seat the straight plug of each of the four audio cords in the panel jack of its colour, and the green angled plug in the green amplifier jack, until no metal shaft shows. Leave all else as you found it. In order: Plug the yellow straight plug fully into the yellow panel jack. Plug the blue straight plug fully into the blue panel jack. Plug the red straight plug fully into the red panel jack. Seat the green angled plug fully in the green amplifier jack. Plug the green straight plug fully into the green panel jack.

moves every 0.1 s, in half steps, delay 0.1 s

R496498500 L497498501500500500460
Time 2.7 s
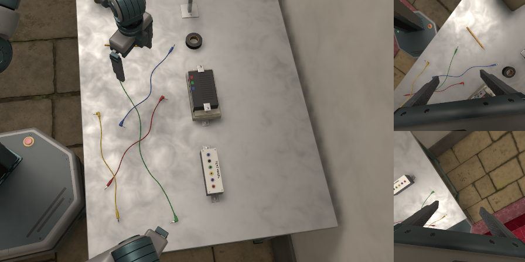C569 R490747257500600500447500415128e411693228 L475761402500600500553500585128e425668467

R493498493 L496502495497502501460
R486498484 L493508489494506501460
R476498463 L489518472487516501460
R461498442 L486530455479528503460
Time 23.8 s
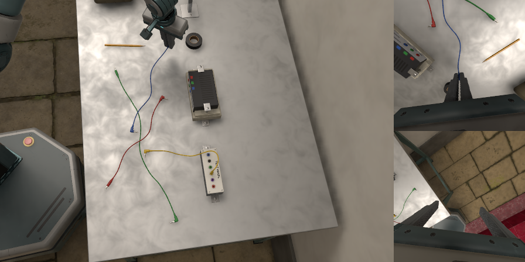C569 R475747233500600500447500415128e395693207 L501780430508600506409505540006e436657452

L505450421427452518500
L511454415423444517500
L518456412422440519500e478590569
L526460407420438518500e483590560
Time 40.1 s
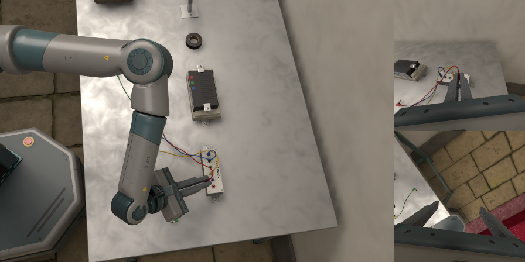C569 R475747233500600500447500415128e395693207 L535775315583542536539500408006e487699361

L517518496511518467500
L507518500507510478500
L503516499
L499516502
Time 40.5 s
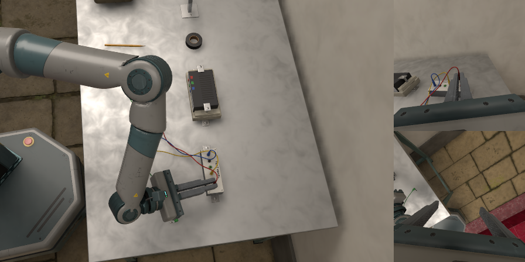C569 R475747233500600500447500415128e395693207 L537778314591527531532500405006e487704357

hold
L499504502
hold
hold
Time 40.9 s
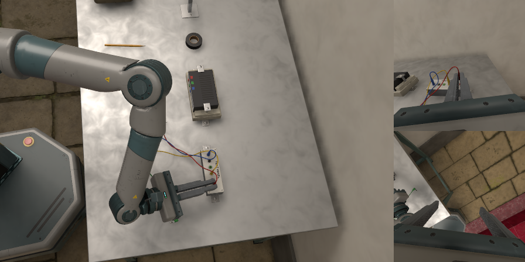C569 R475747233500600500447500415128e395693207 L537780314591526531532500405006e487706357

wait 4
L499500502
L499502502
L499506502
L499510502
L497512501
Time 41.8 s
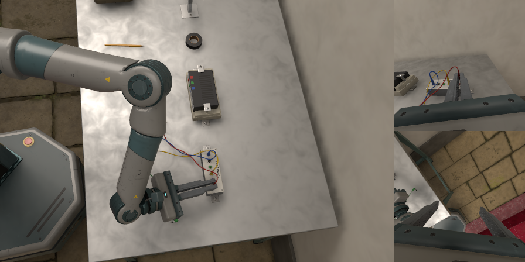C569 R475747233500600500447500415128e395693207 L537780315591526531532500405006e487706357

L497512501
L497512501
L497514501
L497516501
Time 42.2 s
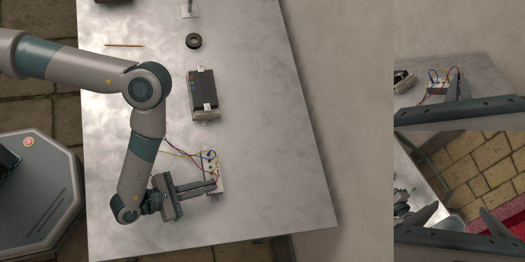C569 R475747233500600500447500415128e395693207 L537782315592525531532500405006e487708356

L497516501
L497518501
L499520502
L499524502
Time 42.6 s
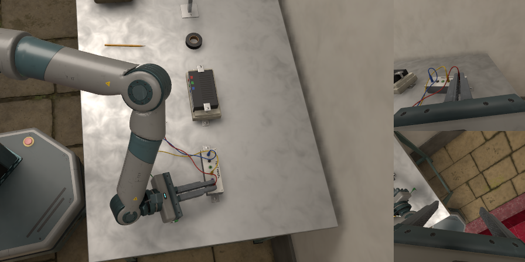C569 R475747233500600500447500415128e395693207 L537784314592524531532500405006e487710355

L499522502500502504500
L499518502
L500516500
L500510500
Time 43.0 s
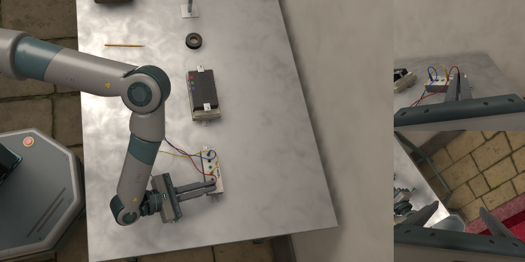C569 R475747233500600500447500415128e395693208 L537784315592524531532500405006e487711355

L499506502
L499500502e499488502
L499496502
L499492502
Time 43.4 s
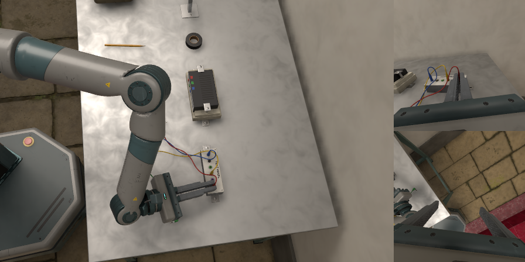C569 R475747233500600500447500415128e395694208 L537784315592525530531500405006e487709355

hold
hold
L497494501501500498516
hold
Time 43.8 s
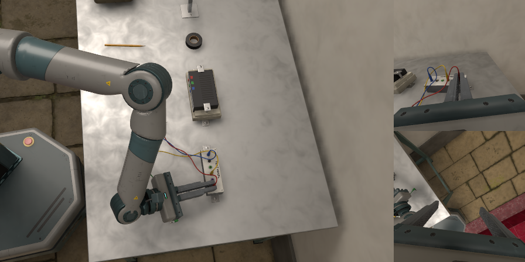C569 R475747233500600500447500415128e395693207 L538784315592526530531500405021e487708356

L492496497500500500500
L488496497499500502500
L483494494496500510500
L478492493494500517500
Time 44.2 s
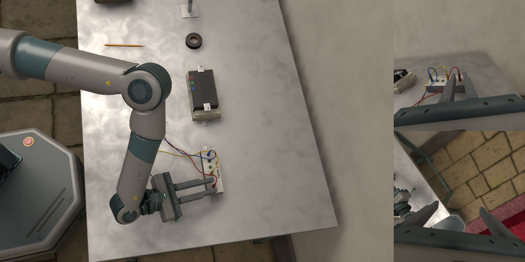C569 R475747233500600500447500415128e395693207 L536783314592527530531500405022e487707356

L478490493490498531500
L480490494485498545500
L478488493481500559500
L475486491478502569500
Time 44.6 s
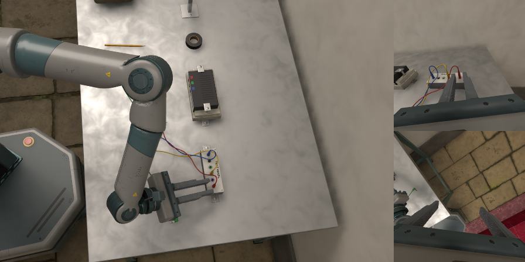C569 R475747233500600500447500415128e395693207 L533782313582550528532501405022e488701364

L471484486478508576500
L469484482478516579500
L467486481480530580500
L468486480484542577500
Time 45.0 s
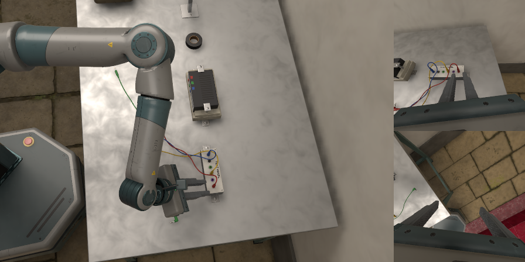C569 R475747233500600500447500415128e395693207 L528780310554583515524502403022e489696381

L469488478488552575500
L469490478493556574500
L467492477500556571500
L467494477505554567500
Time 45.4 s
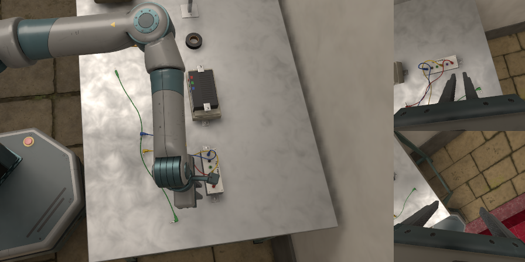C569 R475747233500600500447500415128e395693207 L524779307521598501497502400022e489699388

L466496476509552560500e506532419
L467498477510550551500e503530405
L467500477511550535500
L468504475508552521500
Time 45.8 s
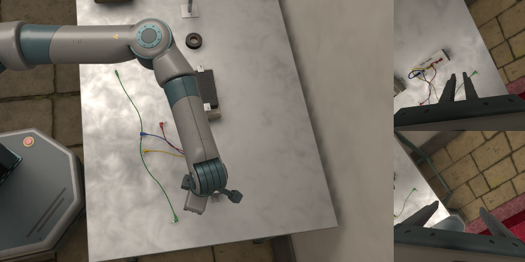C569 R475747233500600500447500415128e395693207 L519778304487599505468501405022e490703375

L465510473506562509500
L460518470502574504500
L459530467502582501500e494514446
L463536469500582500500
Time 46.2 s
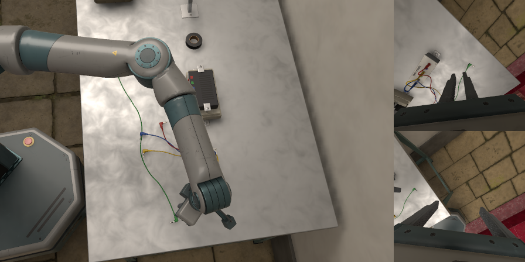C569 R475747233500600500447500415128e395693207 L513781299484598514435500424022e489706367

L471540475500570500500
L479540484500554500500
L488534490500534500500
L492528495498518499500
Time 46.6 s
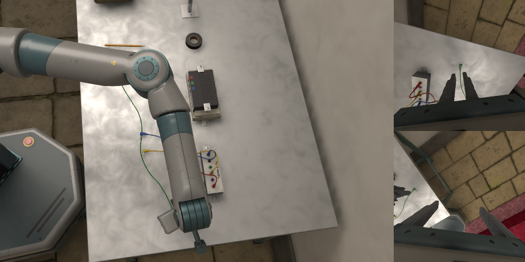C569 R475747233500600500447500415128e395693207 L509788295491598519410500456022e489709362

L497520498498508499500
L497514501
hold
hold
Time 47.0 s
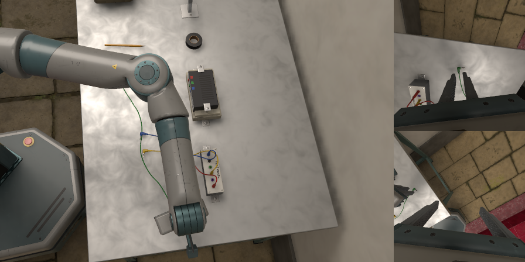C569 R475747233500600500447500415128e395693207 L509791294492598519409500459022e489711362

hold
L497498501
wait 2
L497506501
L497514501
L497520501
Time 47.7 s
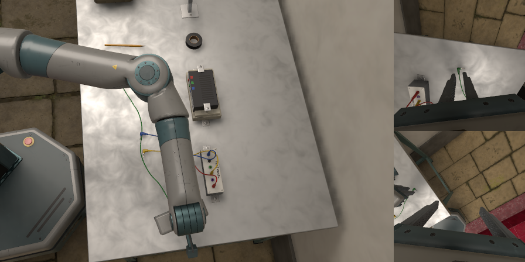C569 R475747233500600500447500415128e395693207 L509792294492598519409500459022e489711362

L497520501
L497518501
L497516501e499506487
Le497504486
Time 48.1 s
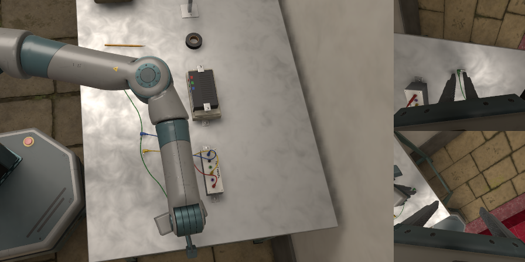C569 R475747233500600500447500415128e395693207 L509796294492598519409500459022e489713362

hold
hold
hold
L499502502501500498478
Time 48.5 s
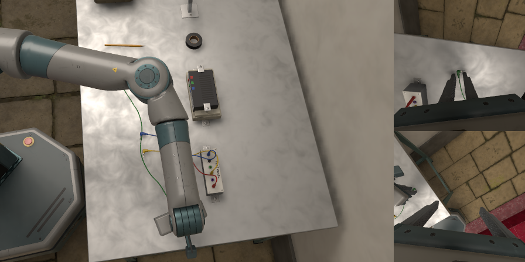C569 R475747233500600500447500415128e395693207 L508796294492598519409500459022e489712361

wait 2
L499502502
L499498502
L499492502
L499482502
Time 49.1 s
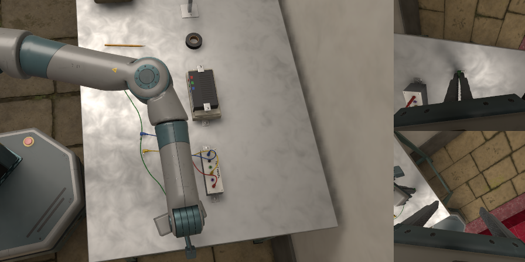C569 R475747233500600500447500415128e395693207 L509796294492598519409501459007e489712361

L499468502500500500500
L497460501
L497462501
L497472501
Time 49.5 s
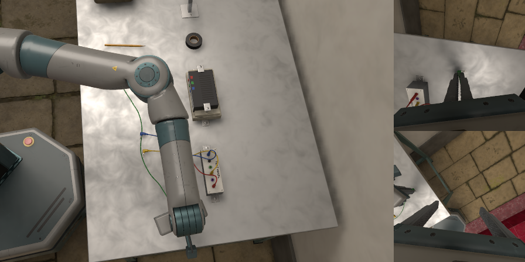C569 R475747233500600500447500415128e395693207 L509791294492598519409501459007e489710362

L497484501
hold
hold
hold
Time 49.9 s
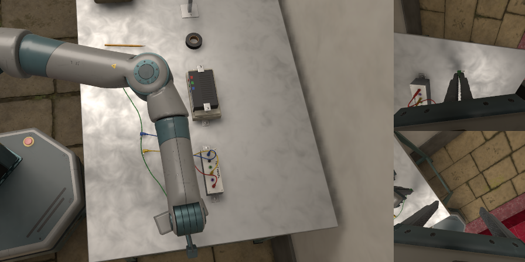C569 R475747233500600500447500415128e395693207 L509789294492598519409501459007e489709362

L498488503
L498478506502496501500
L495462518503488502500
L493452533505476503500
L491444558508458505500e503472537
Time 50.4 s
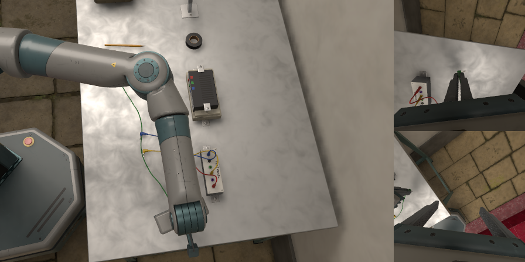C569 R475747233500600500447500415128e395693207 L508786296491598520410500456007e489707364

L489446581511442509500
L488450608515424514500
L486456626515412517500
L485462642516406520500e501494629
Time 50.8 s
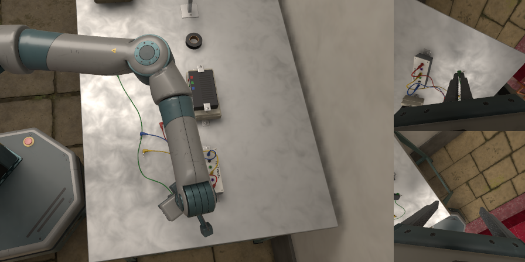C569 R475747233500600500447500415128e395693207 L507777310479596520430500428007e490703378

L484468649512406522500
L483478650509408523500
L485484647507412523500
L488492639502414523500e465520660
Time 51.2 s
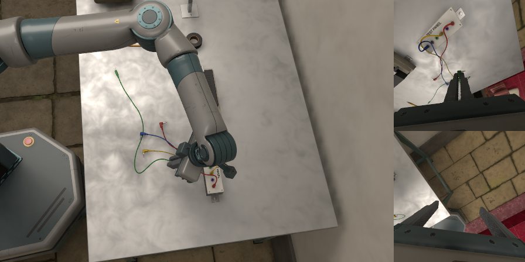C569 R475747233500600500447500415128e395693207 L505773334459591509478500403007e488704405

L490496631500418522500
L492500625499418521500
L493502619497420519500
L496506614493420519500
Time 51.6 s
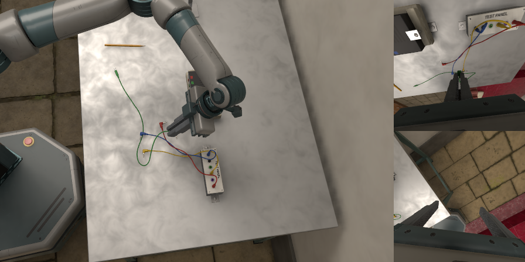C569 R475747233500600500447500415128e395694207 L503772356449585486526500403007e479708432

L499510606491418518500
L501514600488416519500
L505516593487414518500
L507518585483410515500
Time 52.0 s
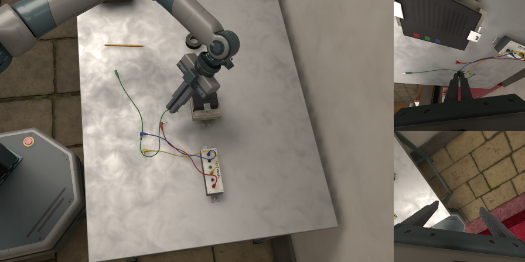C569 R475747233500600500447500415128e395694207 L504775376456577454572500431007e463716455

L511520576481408512500
L511520564479406508500
L514520552480410506500
L516518541481418504500e380538570
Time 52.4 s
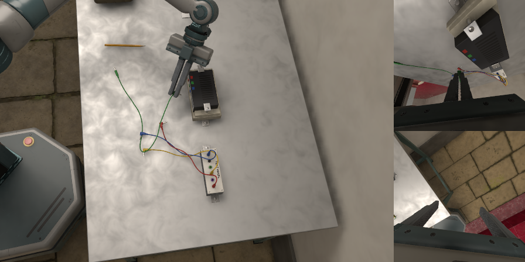C569 R475747233500600500447500415128e395694207 L506779387484568429597500477007e441724473

L518516531483430501500
L520514520487448499500
L518512513491466499500
L516506508
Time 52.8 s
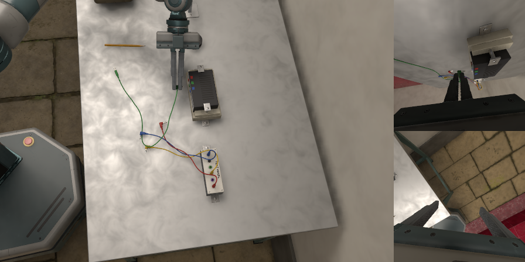C569 R475747233500600500447500415128e395694207 L509782391507562422600500509007e427728481

L514504504498492499500
hold
hold
hold
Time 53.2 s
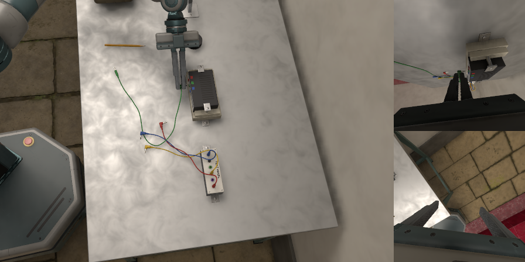C569 R475747233500600500447500415128e395694207 L511783392512561422599500515007e427728481

L498496499
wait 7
L497496498
hold
hold
hold
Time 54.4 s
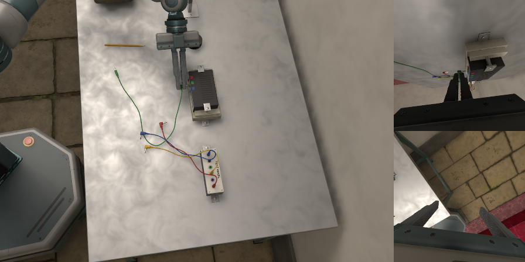C569 R475747233500600500447500415128e395694207 L512782392512561422599500515007e427728481

hold
L500498500
L502500501
L504500500
L506498502
L509496501
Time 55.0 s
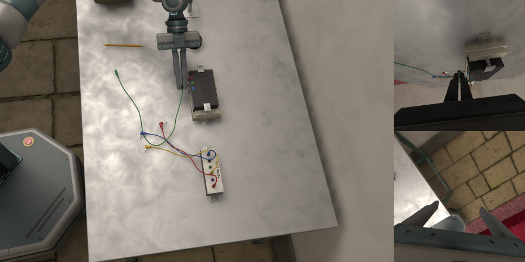C569 R475747233500600500447500415128e395694207 L513783392512561422599500515007e428728480

L509496501
L509498501
L509498501
L509498501
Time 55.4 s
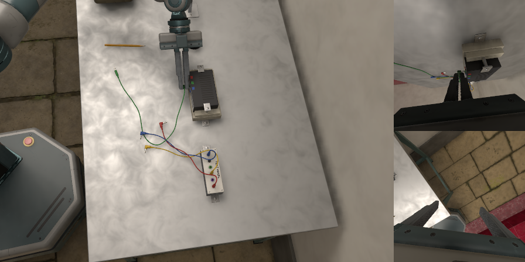C569 R475747233500600500447500415128e395694207 L514783393511561422599500515007e429728480

L511498502
hold
hold
L503498499
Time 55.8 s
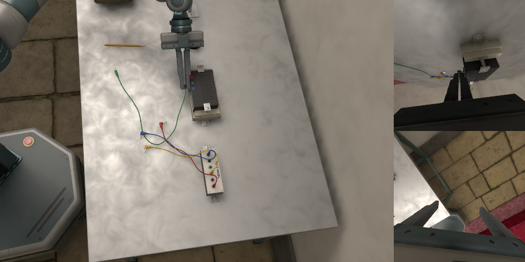C569 R475747233500600500447500415128e395694208 L515783393511561422599500514007e430727479

L500498500
L498498499
hold
hold
hold
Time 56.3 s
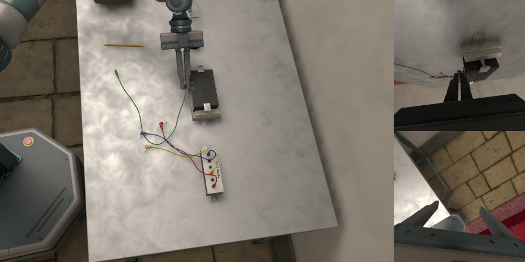C569 R475747233500600500447500415128e395694208 L515783393511561422599500515007e430728479

L498498499500500500510
L498498499500500500506
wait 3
L504498500
L502496501
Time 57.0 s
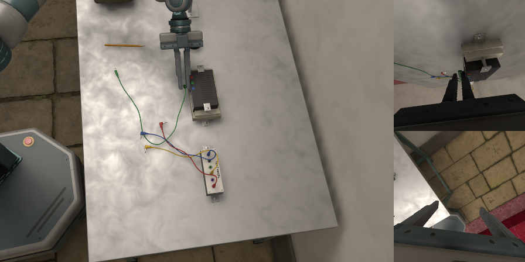C569 R475747233500600500447500415128e395694208 L514783393511561422599500514012e430727479

L498494503
L495490508
L494484517
L488482523
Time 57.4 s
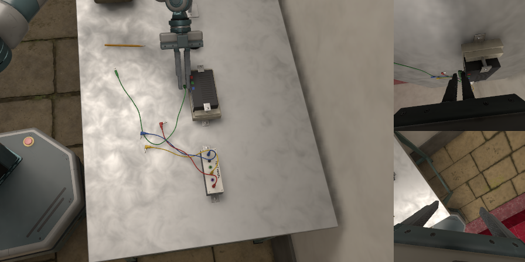C569 R475747233500600500447500415128e395694207 L514782393511561422599501514013e429728480

L481488519
L470498510
L465504504
L465510499
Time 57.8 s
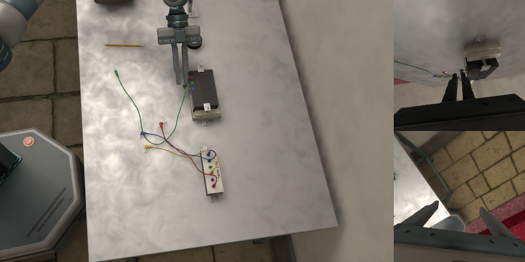C569 R475747234500600500447500415128e395694207 L511781396512561422599500515013e424729482

L470512495
L480514490
L492514486
L501512484
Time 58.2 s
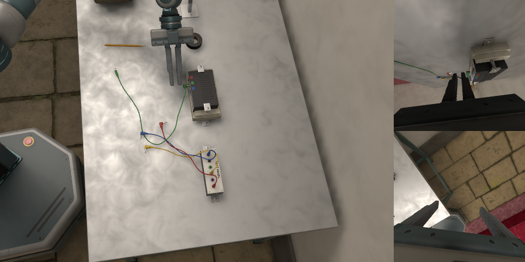C569 R475747233500600500447500415128e395694207 L507784395512561422599500515013e422729482

L507508488
L513504494
L515500498
L516498501
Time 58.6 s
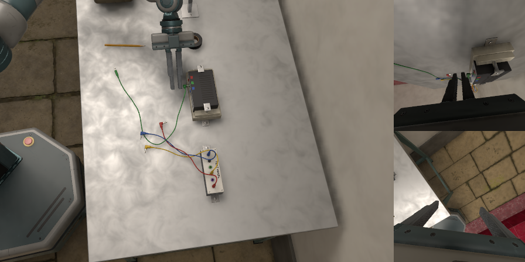C569 R475747233500600500447500415128e395694207 L509785393511561422599500515013e425728481

L515498502
L517498504
L518498505
L519498503
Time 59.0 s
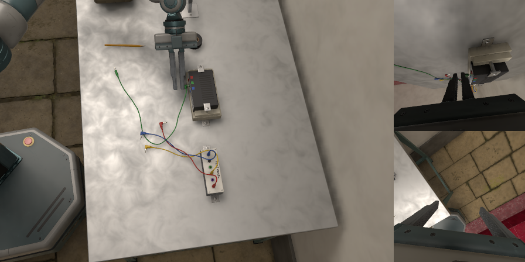C569 R475747233500600500447500415128e395694208 L510785393510561422599501513011e427728480

L518498505
L515498502
hold
L506498502
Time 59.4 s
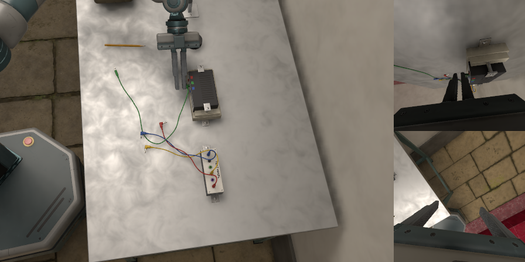C569 R475747233500600500447500415128e395694208 L511785394510561422599501513011e428728480

L497498501
L484498499
L469498497
L460496496
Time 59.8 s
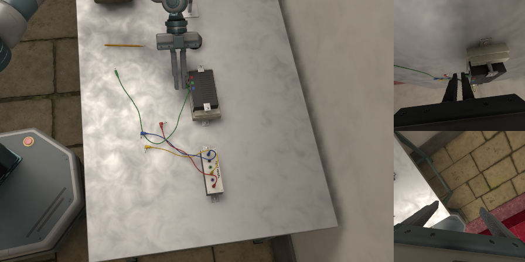C569 R475747233500600500447500415128e395694208 L510786393511561422599501514013e426728481

L463494495
L472496496e485510505
hold
hold
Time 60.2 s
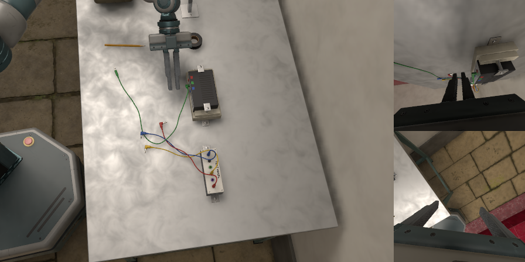C569 R475747233500600500447500415128e395694207 L505785393512561422599500515013e422729483

hold
hold
hold
L490494501501504498509
L483490501503512499500
